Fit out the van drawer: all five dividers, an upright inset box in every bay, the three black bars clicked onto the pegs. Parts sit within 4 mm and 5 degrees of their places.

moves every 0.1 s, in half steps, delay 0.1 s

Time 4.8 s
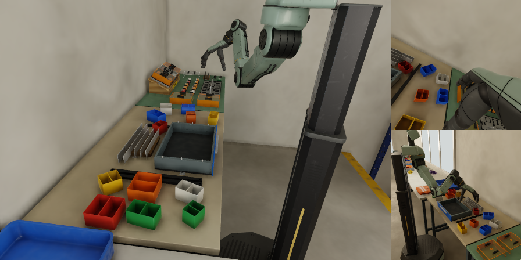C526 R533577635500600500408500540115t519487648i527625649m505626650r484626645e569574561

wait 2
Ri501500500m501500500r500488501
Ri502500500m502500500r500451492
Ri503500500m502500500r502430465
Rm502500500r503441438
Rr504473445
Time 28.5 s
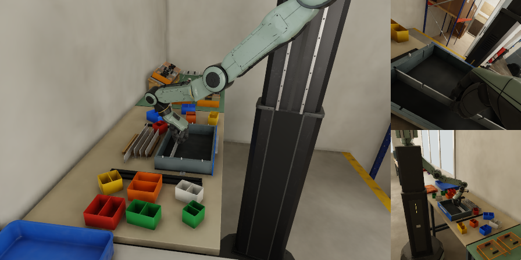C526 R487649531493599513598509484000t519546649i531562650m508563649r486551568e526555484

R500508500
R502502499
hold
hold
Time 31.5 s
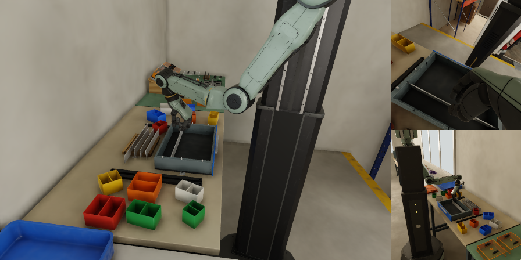C526 R487629531471592526593533487013t519540649i531572650m508572650r487548579e546572472

hold
R498500501
hold
B495500501
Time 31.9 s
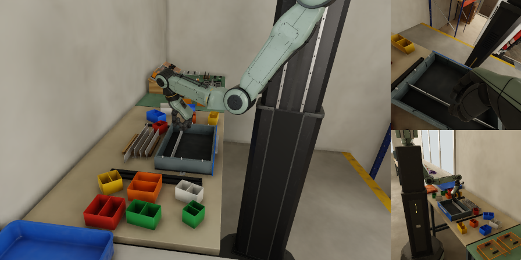C526 R487629531471592526593533487013t519540649i531572650m508572650r487548579e547573471

B485500502
B474500503
B465500505
B458500506
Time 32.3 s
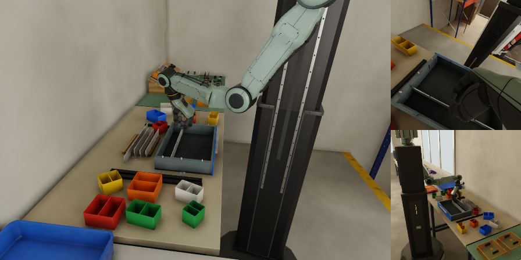C526 R489629537471592526594533488013t519540649i531572650m508572650r487548579e549573477

B451500506
B446500507
B443499508
B442499508
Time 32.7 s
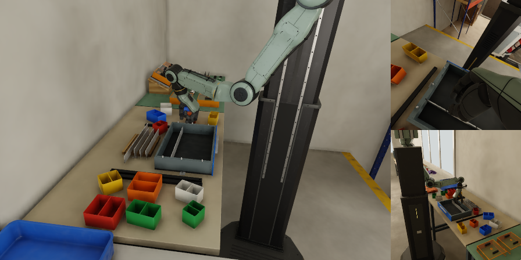C526 R495629557470592526594533490013t519540649i531572650m508572650r487548579e556572496

B442500505
B445500504
B450500506
B456500507
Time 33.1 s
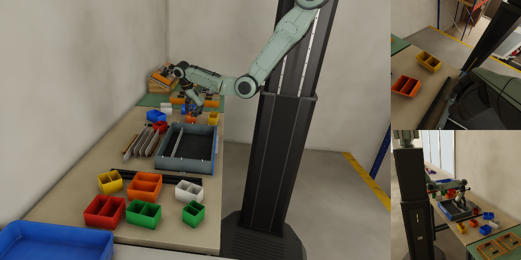C526 R502629579470592525594533491013t519540649i531572650m508572650r487548579e564572519

B464500505
B474500504
B484500502
B493500500
